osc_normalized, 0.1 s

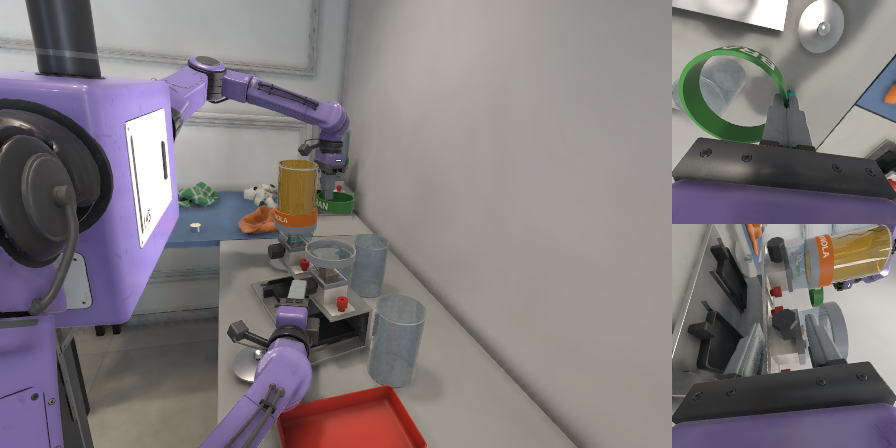R 350 80 138, 24 97 0, 0 0 100, 50. L 475 441 244, 0 -1 -100, -28 96 -1, 4. Base. Camera 253 -525 538, 24 90 -36, 97 -22 8

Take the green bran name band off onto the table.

[0.000, 0.000, 0.000, 0.000, 0.000, 0.000, -0.07, -0.032, 0.118, -0.088, 0.000, 0.000, 0.000, 1.00, 0.000, 0.000, 0.000]
